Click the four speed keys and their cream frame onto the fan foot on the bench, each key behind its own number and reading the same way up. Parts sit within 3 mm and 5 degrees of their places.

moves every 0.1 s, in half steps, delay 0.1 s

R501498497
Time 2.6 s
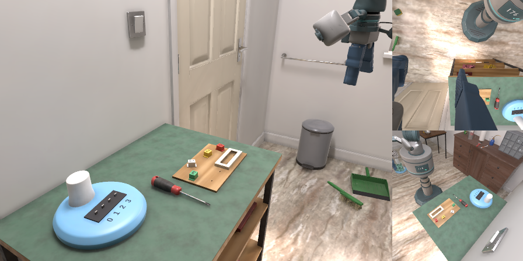C525 R609557452500600500426500433090e631447372

B504503500
B513510500
R495498498 B526520500
B537529500
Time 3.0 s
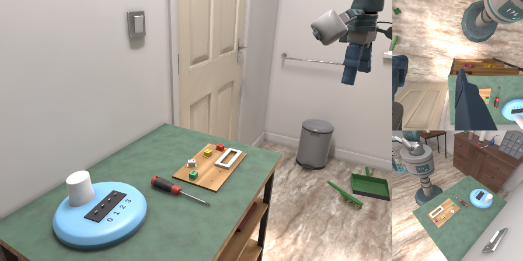C525 R606557453499600500426500433090e629448372

B544534500
B546535501
B544533501
B536528500
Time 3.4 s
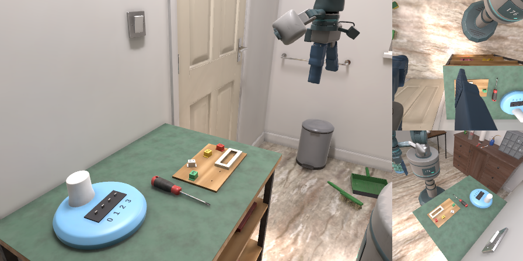C525 R582558457500600500426500433090e608448376

B525519500
hold
hold
hold
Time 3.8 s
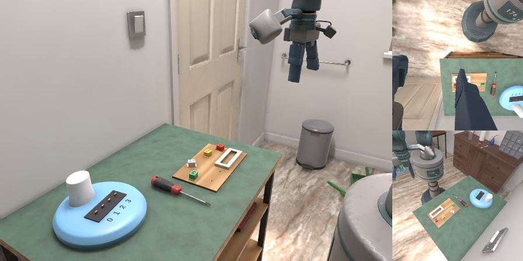C525 R571558459500600500426500433090e595447378

hold
hold
hold
hold
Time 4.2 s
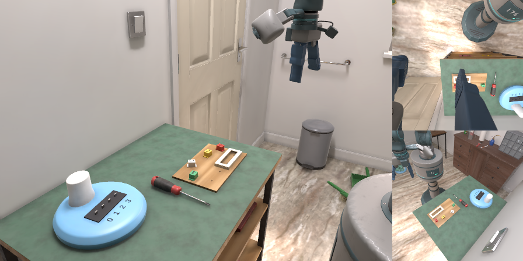C525 R572558459500600500426500433090e595448379

hold
R495498498500502500460
R487498498500504500460
R464498500500508500460
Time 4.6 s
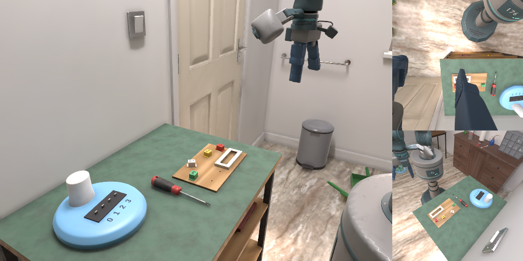C525 R572558459500600500425500434090e595448379

R441498502500514500460
R413502506500522500463
R393510509502528499500
R382532509502530499500
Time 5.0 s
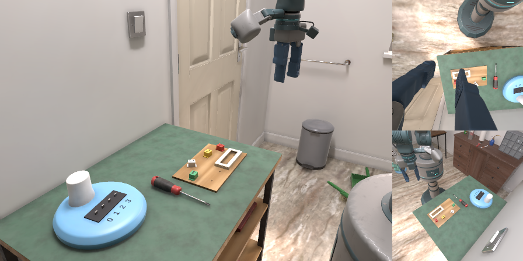C525 R558558460500600500418500443038e591449382

R377554508501530502500
R377582508501530502500
R378600510501530502500
R380614509503530501500
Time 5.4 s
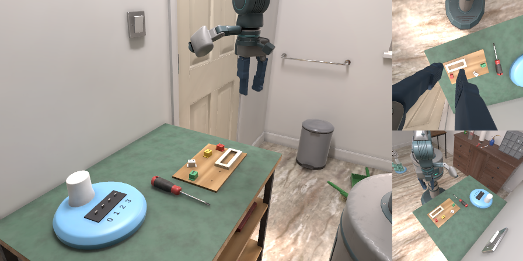C525 R533571462501600499407501462032e578456392

R380616509503530503500
R382616509503530503500
R386616509501530504500
R403616507501526504500
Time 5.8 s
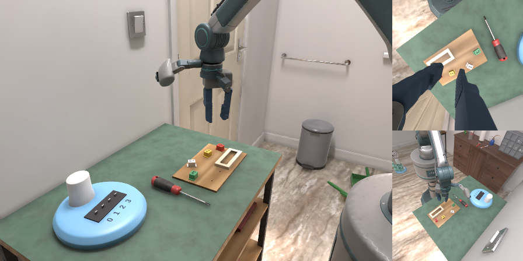C525 R509595465501600500401501483032e559472404

R424610506503518503500
R454592502503512501500
R477572502
R494544500
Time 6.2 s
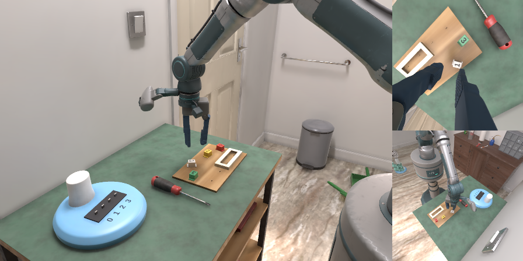C525 R494616466502600499400502496032e545491411

R500520500501500504500
R502504499
hold
hold
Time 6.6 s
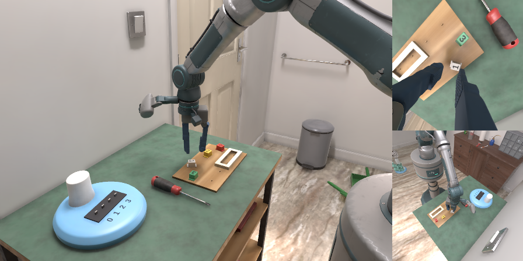C525 R494621466500600500400500496032e543495412

hold
R502498499
hold
R504496499
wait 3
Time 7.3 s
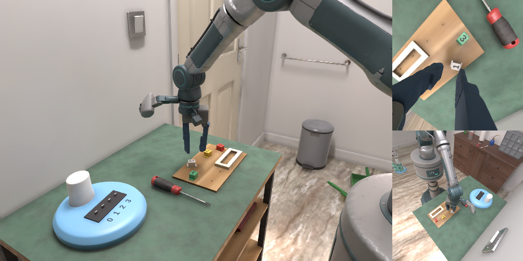C525 R494621466500600500400500496032e544495412

R499502496
R497508497500498500500
R493518498
R493524498500498500500
R495532498500498500500
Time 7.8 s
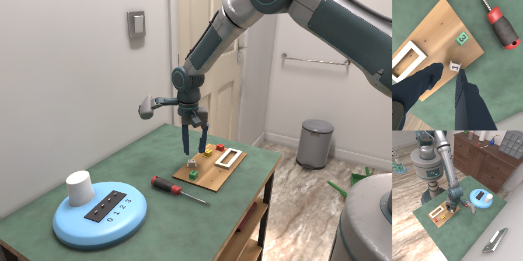C525 R493623466500600500400500495032e543496413

R499534496
R501534497
R501528497
R502518499
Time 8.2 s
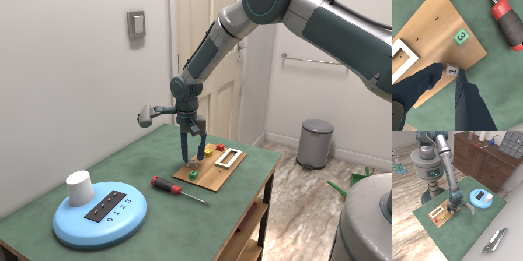C525 R493630466500600500400500494032e541501414

R502510499
hold
hold
R501498497500500500468
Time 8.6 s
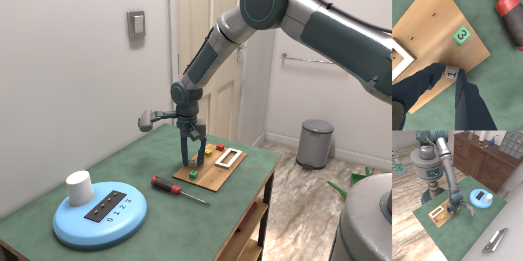C525 R493633466500600500400500494032e540503415

R501498497
hold
hold
hold
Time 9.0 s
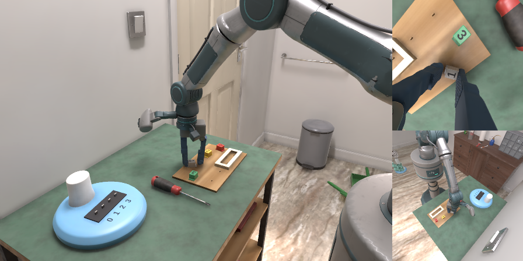C525 R493633466500600500400500494032e540504415

hold
hold
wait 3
R502486499
R502472499
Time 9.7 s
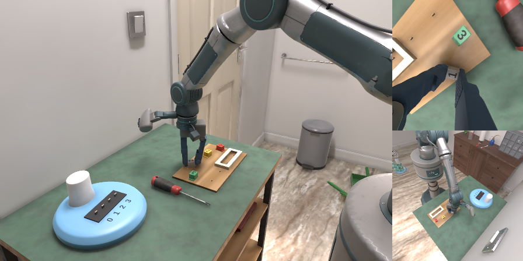C525 R493633466500600500400500494023e540504415

R499442496500496500500
R494424489500490500500
R483424476500474500500
R472448459500456500500
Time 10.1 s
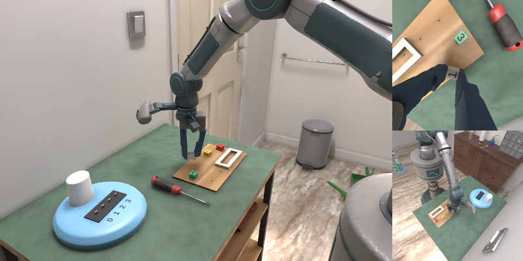C525 R492623465500600500400500491023e542497412

R458472443500436500500
R451490428500422500500
R444496420498412501500
R441498419498410501500
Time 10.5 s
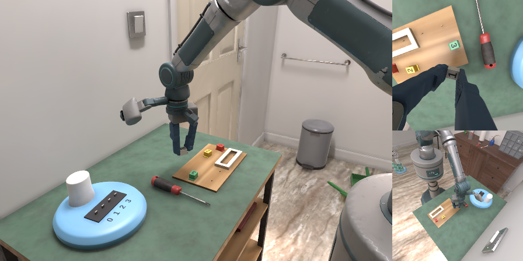C525 R484617455500600501413500451023e539491405

R444498420498410501500
R444498420498410501500
R443496418498410501500
R443498418498410501500
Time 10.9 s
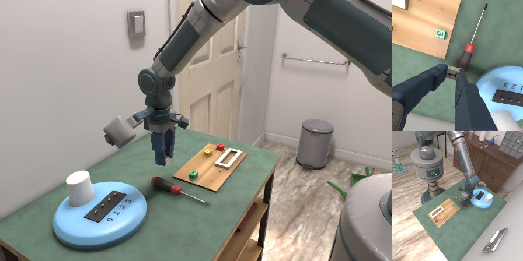C525 R472617438500600501460500408023e532491396

R444498420500410500500
R444498420500410500500
R444496420498408501500
R444496420497410499500
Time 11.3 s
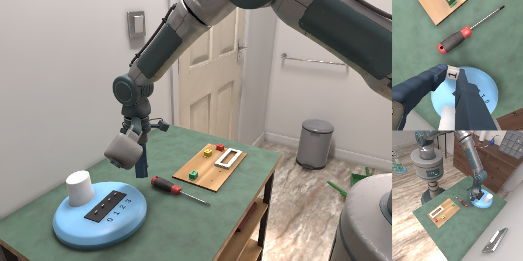C525 R460617422500600501524501403023e526492387

R444496422498412501500
R448498425500414500500
R456498437500426500500
R465496451500444500500
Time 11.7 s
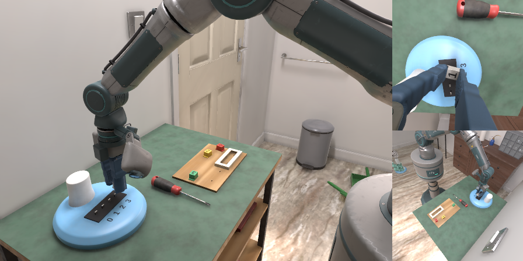C525 R448617406500600500577500436023e520496378

R480498469498466501500
R492496484499482503500
R498496494
hold
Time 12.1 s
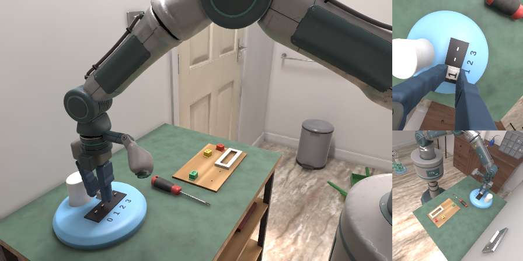C525 R443617399500600500592500461023e517498374

R502496499500500500500
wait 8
R504496501
hold
hold
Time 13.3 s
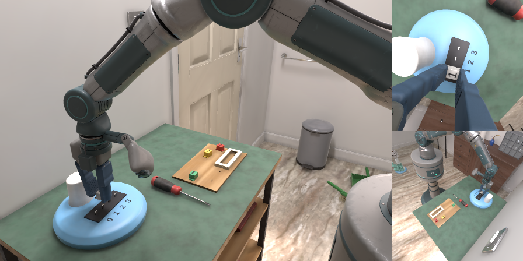C525 R442616398500600500592500461023e517498374

hold
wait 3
R499500498
R499502496500502500500
R499510496
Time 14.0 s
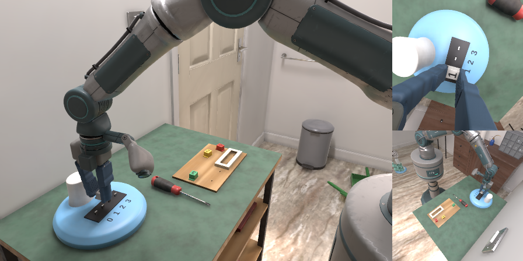C525 R442617398500600500592500461023e517498374

R501516497
R501518497
R502516499
R502512499
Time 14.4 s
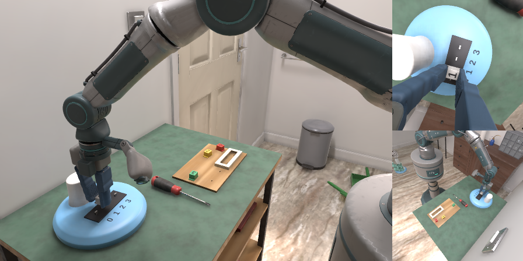C525 R442620398500600500592500461023e516501374

R504512501
R504514499
R504518499
R502520499
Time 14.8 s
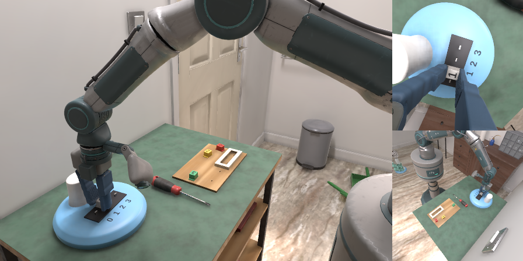C525 R442623398500600500592500461023e515502374

R502512499
R502512499
hold
hold
R502502499
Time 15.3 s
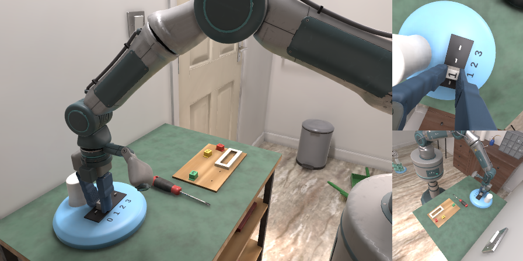C525 R442624398500600500592500461023e515504375

R502494499
R502492499
hold
hold
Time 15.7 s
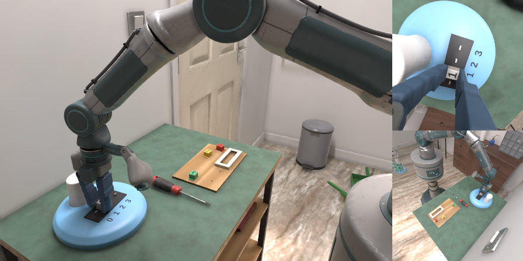C525 R442624398501600500592499461023e515503375

R502492499501500502510
R502492499501500502509
hold
hold
hold
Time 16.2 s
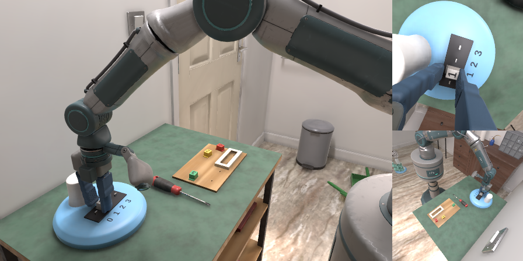C525 R442624398500600500592500461032e515503375

hold
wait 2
R504492499
R506484498
R506470500
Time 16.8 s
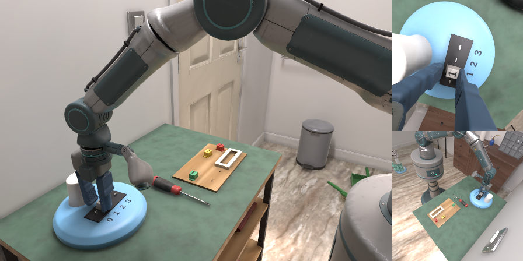C525 R442623398500600500592500461032e515502374

R507462502
R516464514500502500500
R529476528499504498500
R551488552500506500500
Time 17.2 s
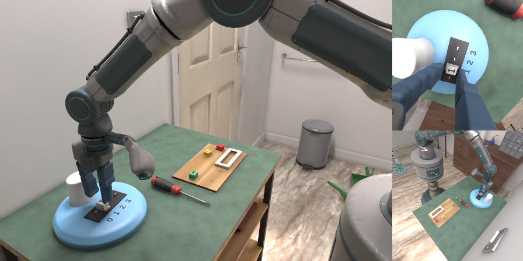C525 R444617399500600500592500460032e518498374

R567494574500508500500
R584496591500508500500
R591496599500508500500
R594498602500510500500
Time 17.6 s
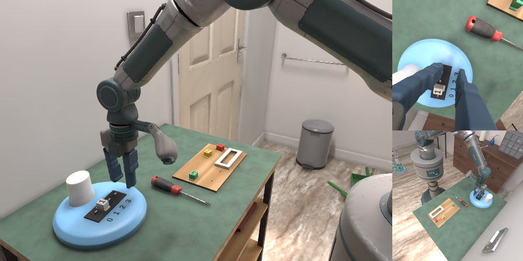C525 R457616415500600500589500455032e524492382

R594500602499510498500
R594502602499510498500
R594506602502510499500
R597508603502510499500
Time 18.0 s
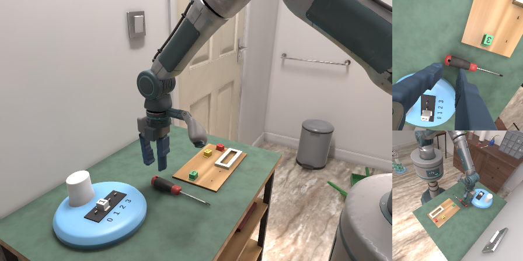C525 R476617436499600499586500449032e533488394

R595508604502510499500
R595508604502510499500
R594508602501510497500
R594508602499510498500
